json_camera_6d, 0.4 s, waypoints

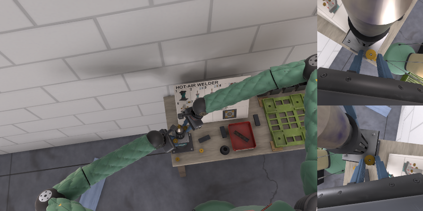R 149 117 1467, -27 53 80, -45 -80 38, 26. L 82 189 1446, 48 14 86, 45 81 -38, 33. Camera 1621, -11 -37 -92
{"right": {"position": [0.149, 0.117, 1.467], "rotation": [-0.850, 0.262, -0.456, -0.454, -0.805, 0.383], "gripper": 0.026}, "left": {"position": [0.082, 0.189, 1.446], "rotation": [0.754, -0.570, -0.327, 0.445, 0.809, -0.384], "gripper": 0.033}}

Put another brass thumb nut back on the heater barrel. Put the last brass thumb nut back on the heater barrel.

{"right": {"position": [0.150, 0.111, 1.462], "rotation": [-0.851, 0.261, -0.456, -0.453, -0.805, 0.384], "gripper": 0.039}, "left": {"position": [0.079, 0.189, 1.442], "rotation": [0.751, -0.574, -0.327, 0.449, 0.806, -0.384], "gripper": 0.038}}
